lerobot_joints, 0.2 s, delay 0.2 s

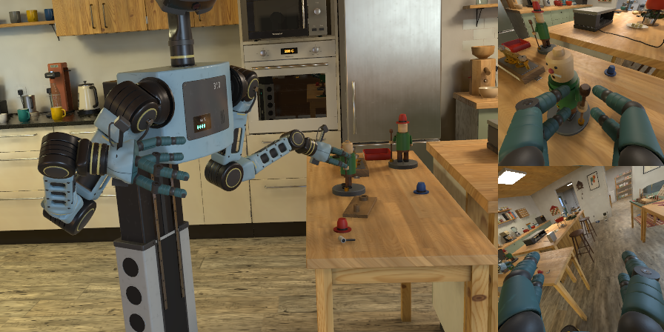R joints -33 15 75 135 -58 88 -121, 286 -364 358, 75 64 -19, 56 -76 -33, 112, tips 19 -66 131, 19 66 131, -19 66 131, -19 -66 131. L joints -15 -9 74 118 32 -43 70, 213 670 135, 51 74 -44, 83 -55 2, 30, tips 19 23 131, 19 -23 131, -19 -23 131, -19 22 131. Torso joints 811. Base. Camera 952 -1235 599, -49 84 -22, 87 49 -7
{"right_j1.pos": -32.5, "right_j2.pos": 14.6, "right_j3.pos": 74.8, "right_j4.pos": 134.5, "right_j5.pos": -58.5, "right_j6.pos": 88.2, "right_j7.pos": -120.9, "right_grip.pos": 100, "right_thumb_x.pos": 18.6, "right_thumb_y.pos": -65.8, "right_thumb_z.pos": 131.2, "right_index_x.pos": 18.6, "right_index_y.pos": 65.7, "right_index_z.pos": 131.2, "right_middle_x.pos": -18.6, "right_middle_y.pos": 65.7, "right_middle_z.pos": 131.2, "right_ring_x.pos": -18.6, "right_ring_y.pos": -65.7, "right_ring_z.pos": 131.2, "left_j1.pos": -15.3, "left_j2.pos": -8.9, "left_j3.pos": 73.7, "left_j4.pos": 117.6, "left_j5.pos": 32.0, "left_j6.pos": -42.7, "left_j7.pos": 70.1, "left_grip.pos": 27, "left_thumb_x.pos": 18.8, "left_thumb_y.pos": 23.4, "left_thumb_z.pos": 131.2, "left_index_x.pos": 18.6, "left_index_y.pos": -22.9, "left_index_z.pos": 131.1, "left_middle_x.pos": -18.6, "left_middle_y.pos": -23.0, "left_middle_z.pos": 130.6, "left_ring_x.pos": -18.6, "left_ring_y.pos": 22.4, "left_ring_z.pos": 130.6, "t1.pos": 811.1, "forward.pos": 0.0, "left.pos": 0.0, "turn_left.pos": 0.0}

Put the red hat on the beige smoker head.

{"right_j1.pos": -32.5, "right_j2.pos": 14.6, "right_j3.pos": 74.8, "right_j4.pos": 134.5, "right_j5.pos": -58.5, "right_j6.pos": 88.2, "right_j7.pos": -121.0, "right_grip.pos": 100, "right_thumb_x.pos": 18.6, "right_thumb_y.pos": -65.8, "right_thumb_z.pos": 131.2, "right_index_x.pos": 18.6, "right_index_y.pos": 65.7, "right_index_z.pos": 131.2, "right_middle_x.pos": -18.6, "right_middle_y.pos": 65.7, "right_middle_z.pos": 131.2, "right_ring_x.pos": -18.6, "right_ring_y.pos": -65.7, "right_ring_z.pos": 131.2, "left_j1.pos": -30.7, "left_j2.pos": -5.3, "left_j3.pos": 64.6, "left_j4.pos": 119.9, "left_j5.pos": 27.4, "left_j6.pos": -36.0, "left_j7.pos": 89.2, "left_grip.pos": 41, "left_thumb_x.pos": 18.8, "left_thumb_y.pos": 31.4, "left_thumb_z.pos": 131.2, "left_index_x.pos": 18.6, "left_index_y.pos": -30.9, "left_index_z.pos": 131.2, "left_middle_x.pos": -18.6, "left_middle_y.pos": -31.0, "left_middle_z.pos": 131.6, "left_ring_x.pos": -18.6, "left_ring_y.pos": 31.2, "left_ring_z.pos": 131.2, "t1.pos": 811.2, "forward.pos": -0.1, "left.pos": 0.1, "turn_left.pos": 0.0}
